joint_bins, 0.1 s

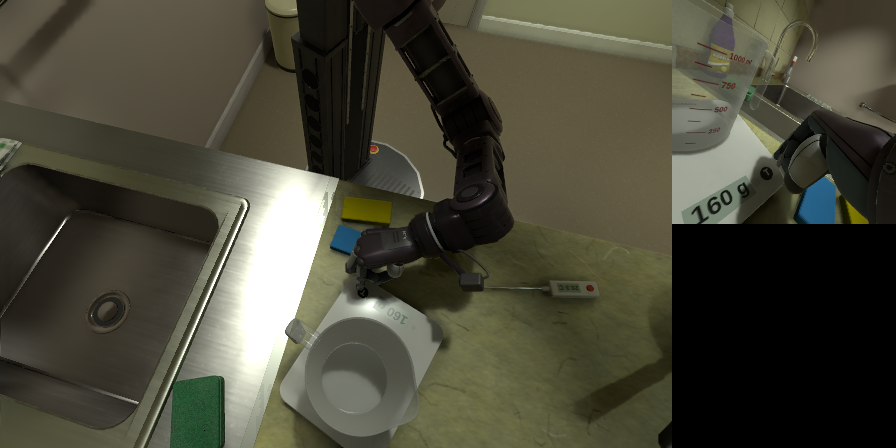R joints 48 -6 57 99 86 81 -109, 336 -511 53, -5 -42 -91, -78 -54 30, 0, tips 18 37 68, 14 40 105, 5 36 62, -9 34 56, -19 32 50. Torso joints 676. Camera 400 -649 577, -27 33 -90, 78 63 0

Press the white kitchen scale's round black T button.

126 128 128 126 130 128 131 0 128 128 128 128 128 128 128 128 128 128 128 128 128 128 128 128
